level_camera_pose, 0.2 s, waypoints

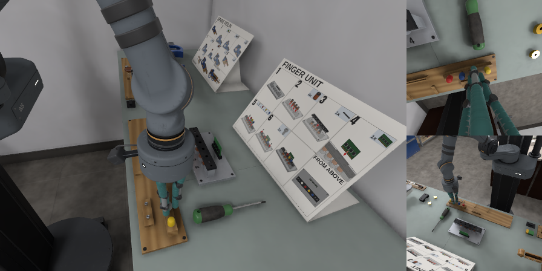R -45 440 288, 0 100 0, 75 0 -66, 16. Base. Camera 493, 5 62 78, 100 -8 0
R489610322500600500575500434016 B500500500

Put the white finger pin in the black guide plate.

R489603323500600500575500434009
